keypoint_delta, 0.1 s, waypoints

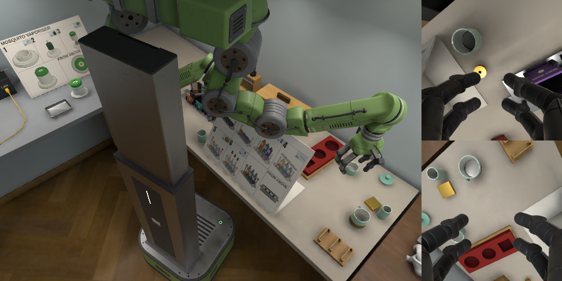R 463 803 599, 0 100 0, -99 0 -10, 56, tips 18 -36 146, 18 36 147, -18 36 147, -18 -36 146. L 2 939 983, 4 100 -8, -13 8 99, 28, tips 18 22 147, 18 -22 147, -18 -22 147, -18 21 146. Base. Camera 1039, -1 75 66, 100 1 0

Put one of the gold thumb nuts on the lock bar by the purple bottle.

R500500500495500499504500500t500500500i500500500m500500500r500499500 L501525492499500490507499501t500500500i500500499m500500499r500500500 B500500500
